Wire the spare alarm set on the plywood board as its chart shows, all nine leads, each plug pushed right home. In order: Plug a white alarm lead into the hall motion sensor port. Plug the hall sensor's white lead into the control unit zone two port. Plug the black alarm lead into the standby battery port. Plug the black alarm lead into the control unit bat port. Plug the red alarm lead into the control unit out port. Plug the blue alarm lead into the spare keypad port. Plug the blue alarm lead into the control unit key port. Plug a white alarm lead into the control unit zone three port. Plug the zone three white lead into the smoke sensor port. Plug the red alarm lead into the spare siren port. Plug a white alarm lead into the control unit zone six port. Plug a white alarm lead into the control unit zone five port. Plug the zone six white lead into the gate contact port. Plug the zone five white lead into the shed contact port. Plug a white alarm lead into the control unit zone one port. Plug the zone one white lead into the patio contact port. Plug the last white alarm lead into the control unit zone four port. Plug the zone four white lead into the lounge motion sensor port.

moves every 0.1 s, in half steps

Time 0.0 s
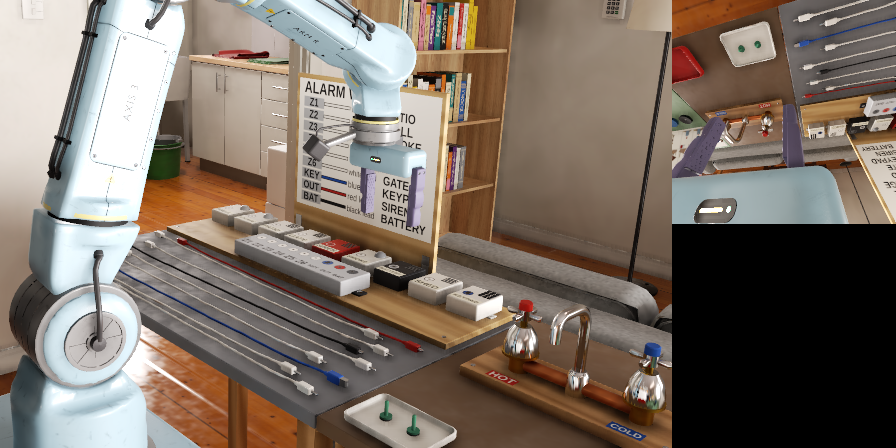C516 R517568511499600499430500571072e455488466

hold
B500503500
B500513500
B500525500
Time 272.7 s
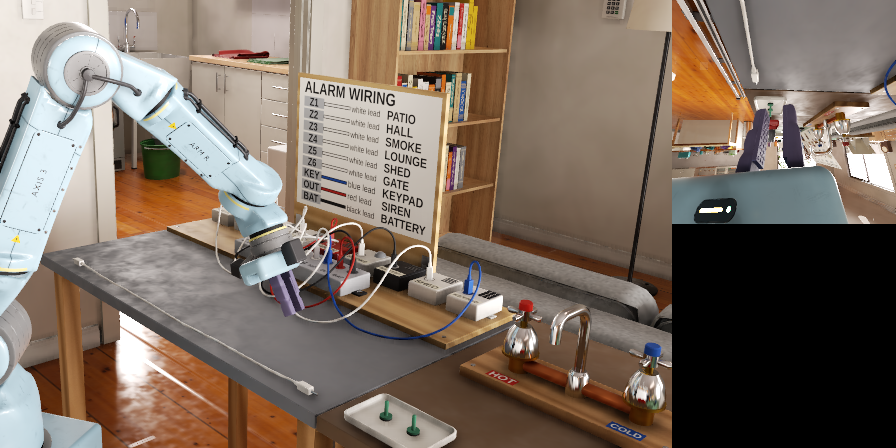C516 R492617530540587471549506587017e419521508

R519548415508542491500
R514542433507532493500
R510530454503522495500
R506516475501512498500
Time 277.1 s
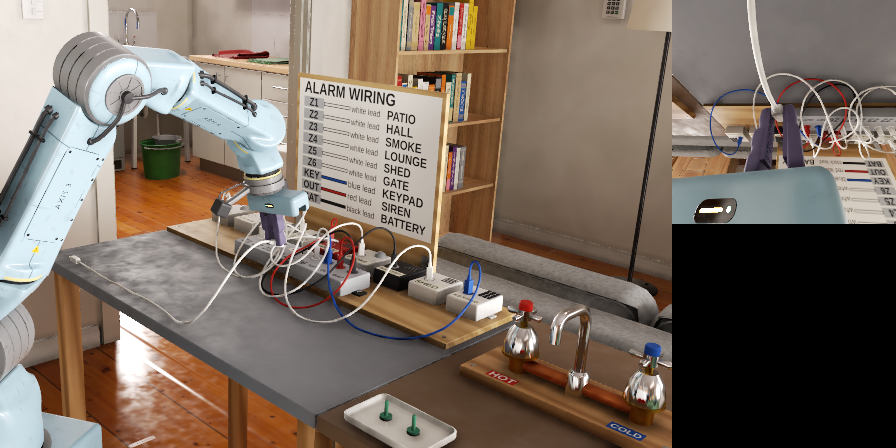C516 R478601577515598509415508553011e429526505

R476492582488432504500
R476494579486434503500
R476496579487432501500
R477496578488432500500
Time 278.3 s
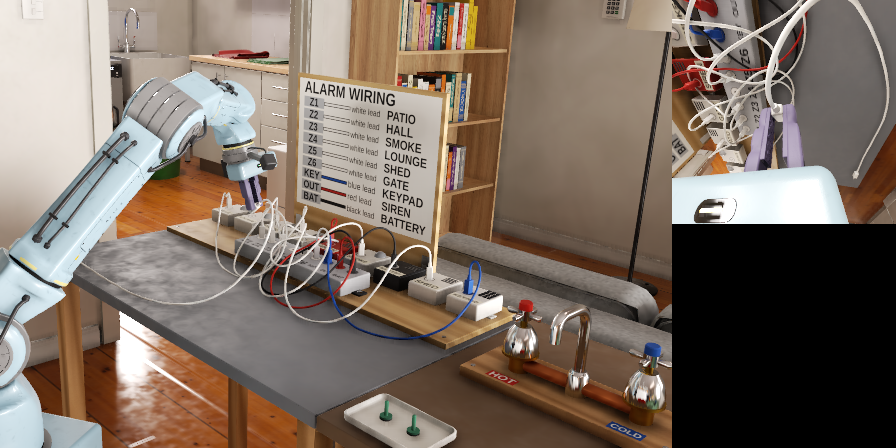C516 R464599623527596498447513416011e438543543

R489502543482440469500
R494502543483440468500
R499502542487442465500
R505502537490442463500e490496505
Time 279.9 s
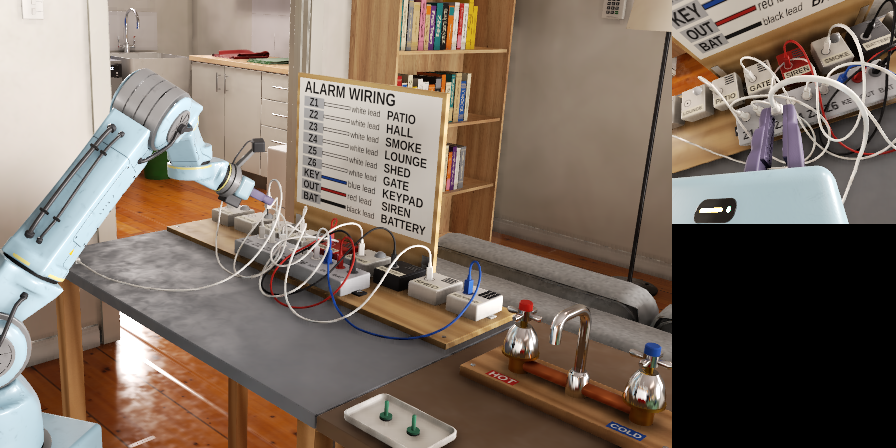C516 R471600642571550549557500418011e434540542

R533502516
R566506530
R576518534e542546524
R564528529
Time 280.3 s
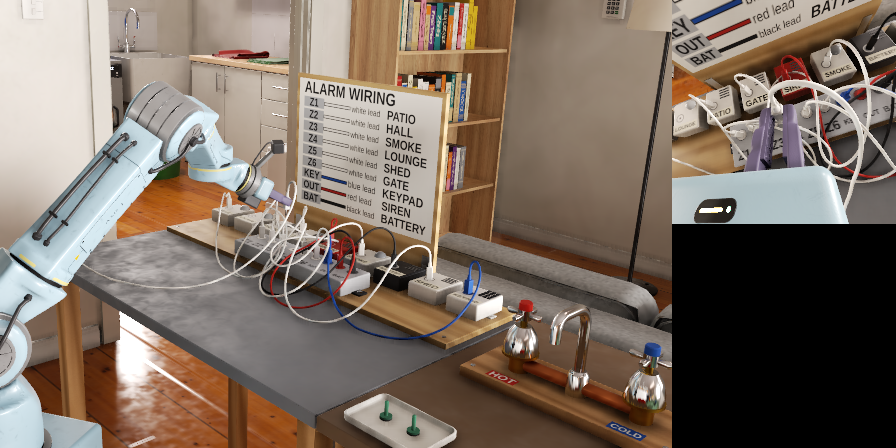C516 R481602647571550549557500418011e440546546

R544548521
R521562511
R505564503
R500560500e517528513
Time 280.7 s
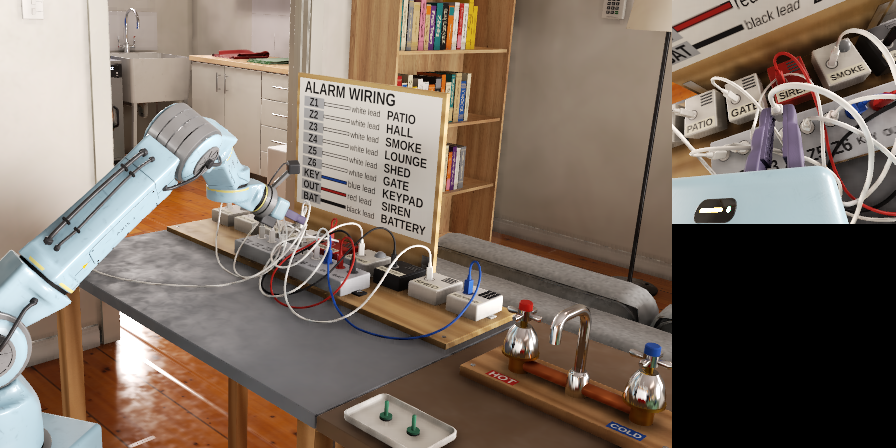C516 R488614650571550549557500418011e445554551

R489542498
R481524497
R471510498
R474504500
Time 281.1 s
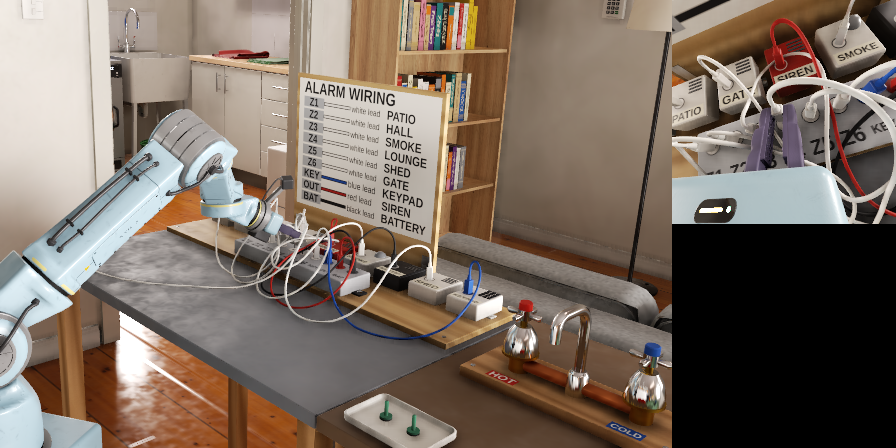C516 R484620649571550550557500418011e445555552

R474500500
R477500502
R486500500
R498500499
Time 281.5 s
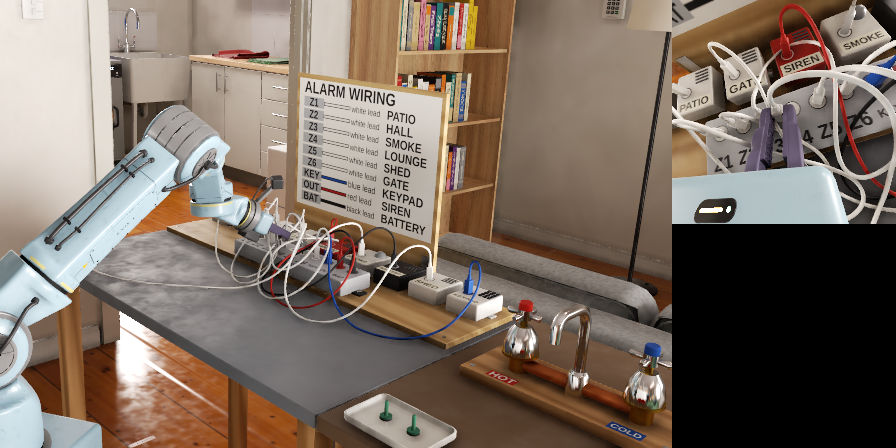C516 R479621650571550549557500418011e443554553

R513500499
R522500500
R522500500
R514498500
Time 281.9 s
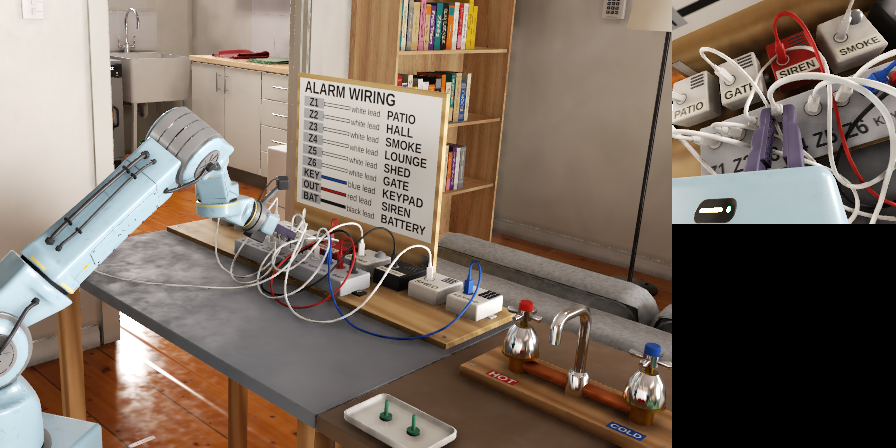C516 R483621649571550549557500418011e444555553

R507500500
R503504499e507508500
R502508501
R500510500
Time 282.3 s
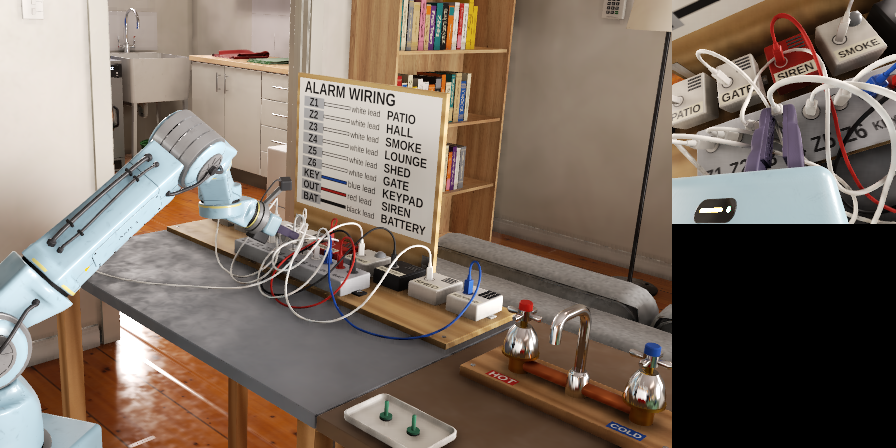C516 R484621649571550549557500418011e446556552

R500510500
R500512500
R500514500
R500514500
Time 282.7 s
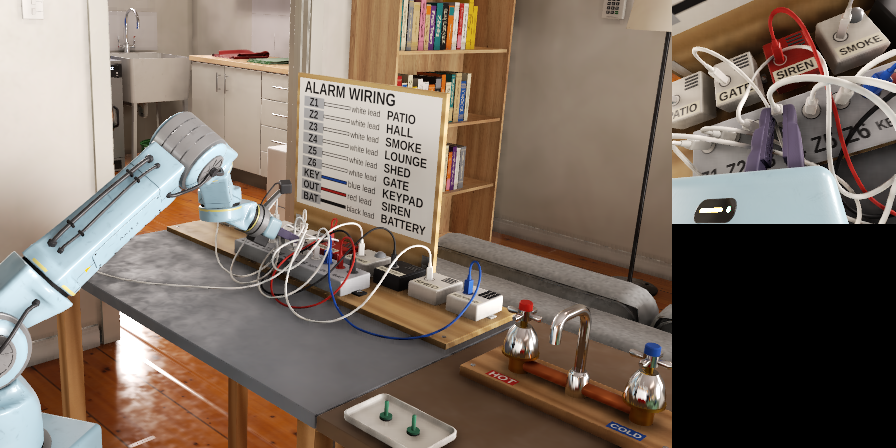C516 R484623649571549550557500418011e446557553

R500510500
hold
hold
R500516500
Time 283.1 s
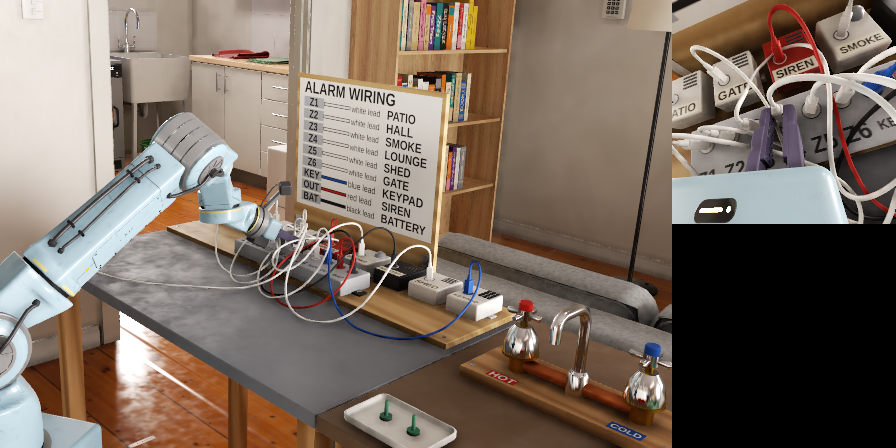C516 R484623649572549550557500418011e446557553

R500524500
R500532500
R500538500
hold
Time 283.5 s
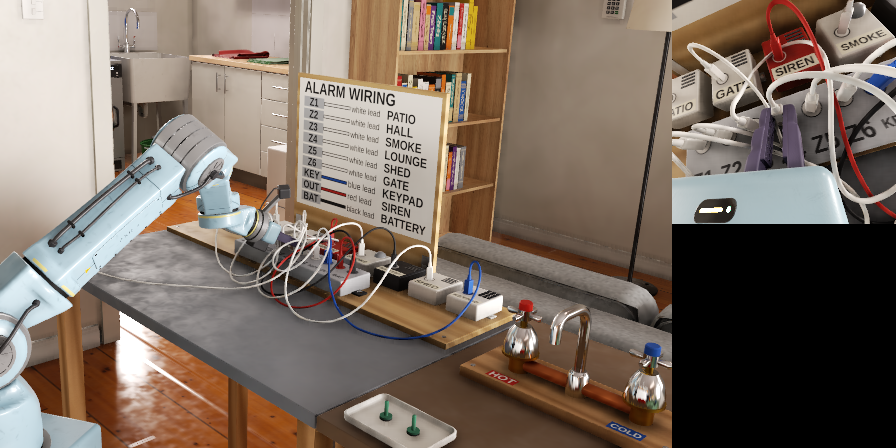C516 R484625649572547551557501418011e446558554

hold
R500520500
R500510500
R500502500
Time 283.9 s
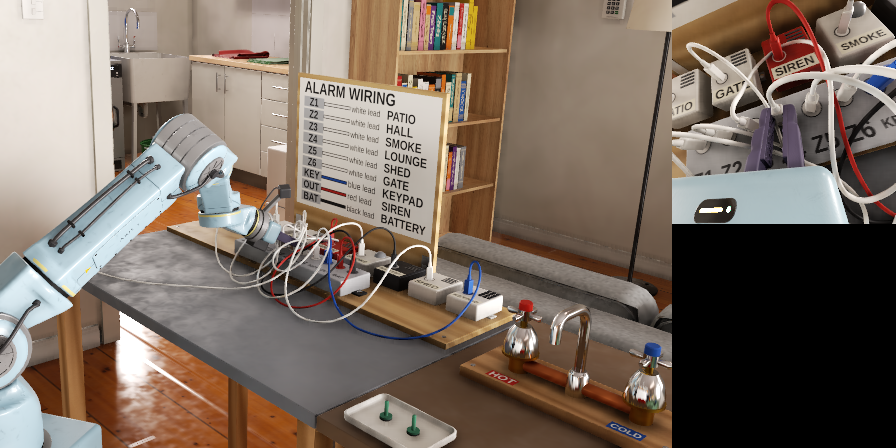C516 R484625649572548550557500418011e446558554

R500496500
hold
hold
R498496499500500500510
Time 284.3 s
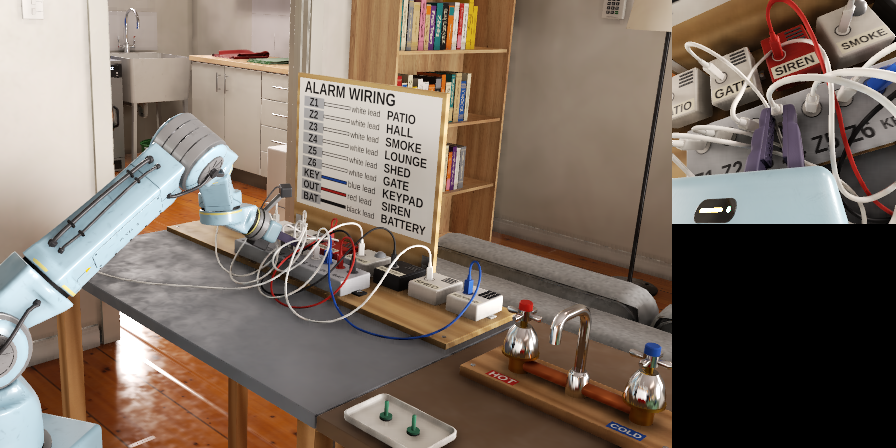C516 R484625649571550549557500418011e446557554

R498496499500500500506
hold
hold
hold
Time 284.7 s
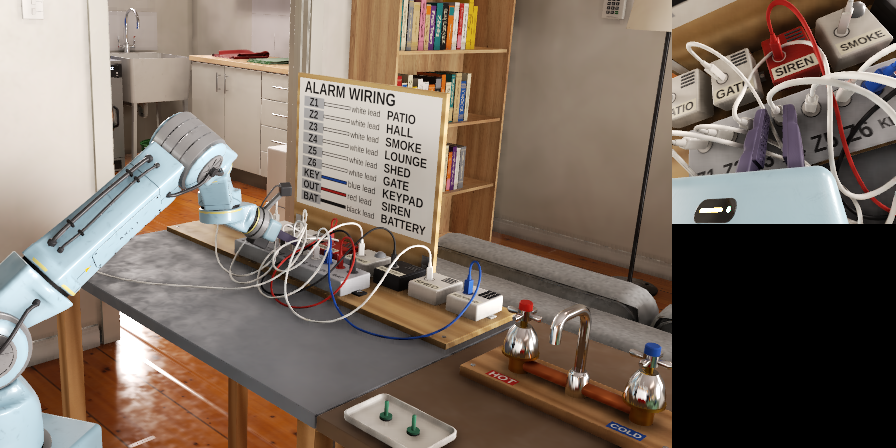C516 R484624649571550549557500418017e445557553

R496500495e505500496
R490496489
R482486484
R474474481
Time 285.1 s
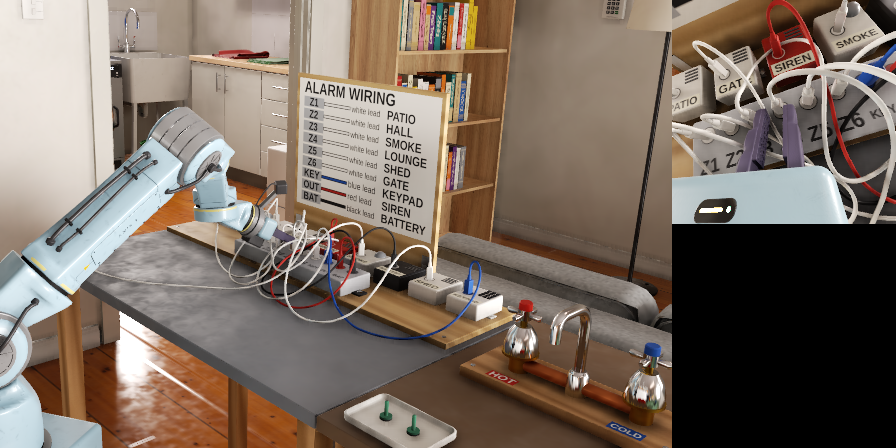C516 R481622647571550550557500418017e445555552

R469458478
R469444478499502502500
R462432478497502508500e471452467
R454430480493504519500e476458463
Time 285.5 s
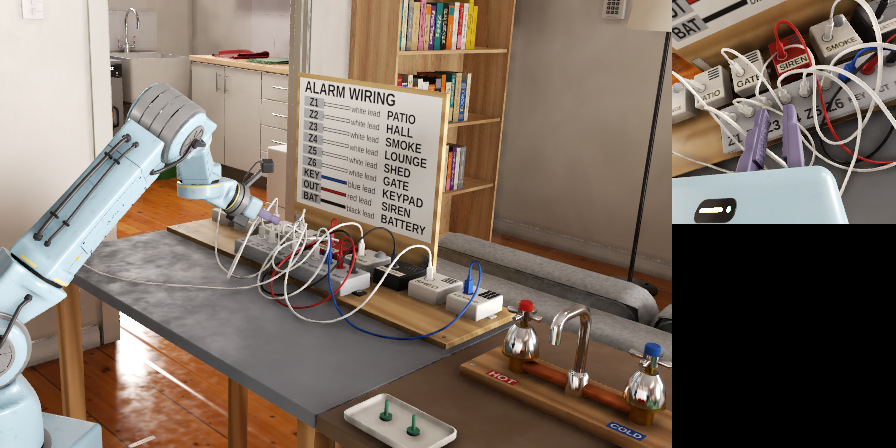C516 R473609642570553548556501417017e439545546

R449450487488508533500e490476475
R445474493484512547500e498494492
R443488497481514552500e505508508
R442496498478516553500
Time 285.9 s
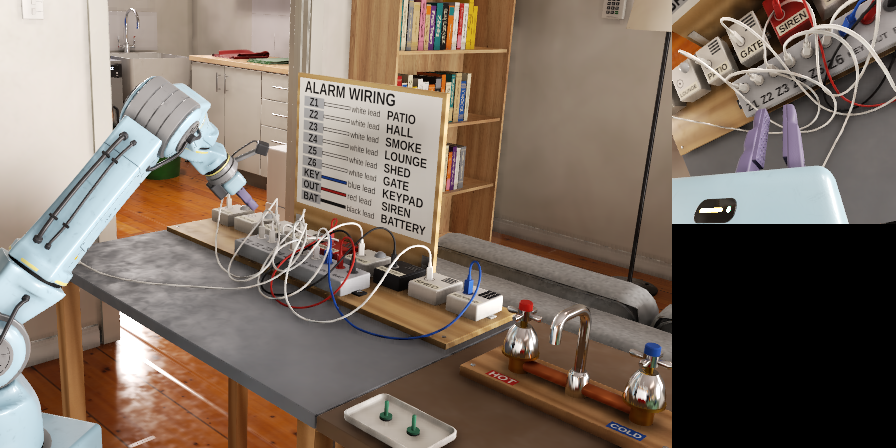C516 R461603640551579534547508412017e438542543

R441502500477518554500
R440504502477518554500
R435504501478522553500
R428506502479526551500
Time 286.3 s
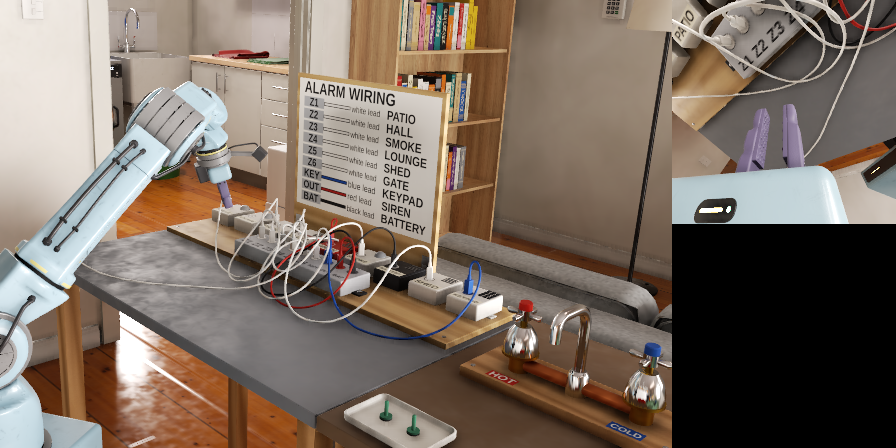C516 R447603640519597514529508405017e438547550

R415506500482530548500
R407506500484534544500e497526534
R397508501486540541500
R387510502490544539500
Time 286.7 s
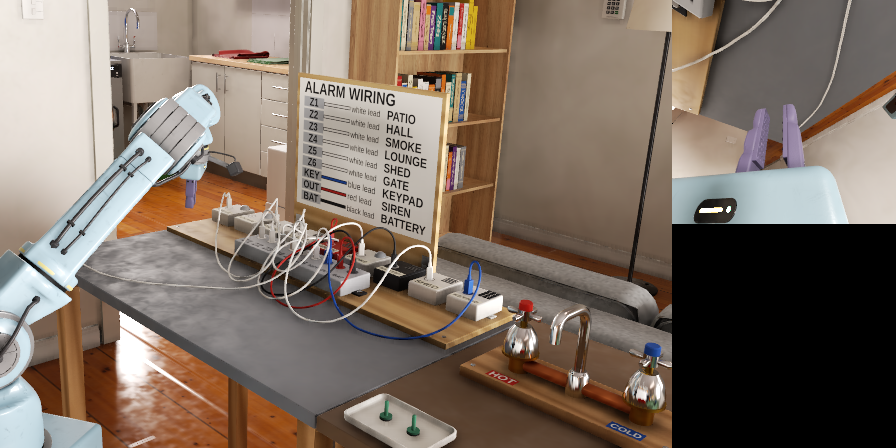C516 R426605640489599502500502400017e437552557

R379508501493546533500
R374510500494550532500e498502503
R373514502496550528500e498500503
R376518502497548524500e493496503
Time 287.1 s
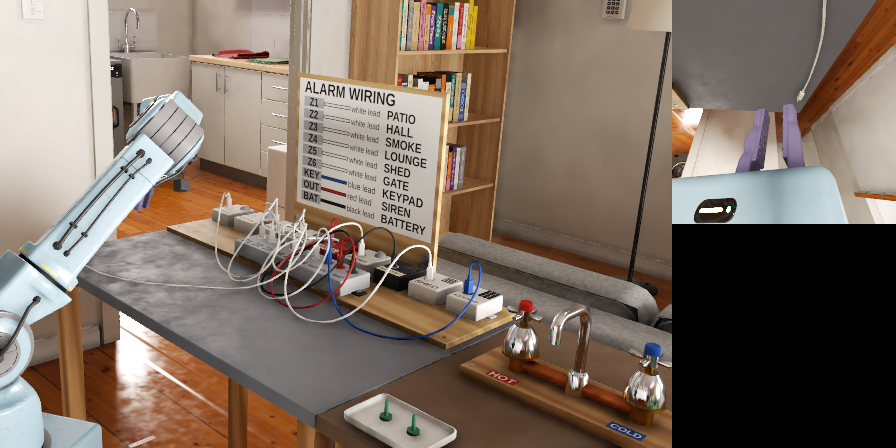C516 R398607640469595506464494407017e436552558

R377528503500546519500e487494506
R387540502505542515500
R401556503509536508500
R420564503514528500500
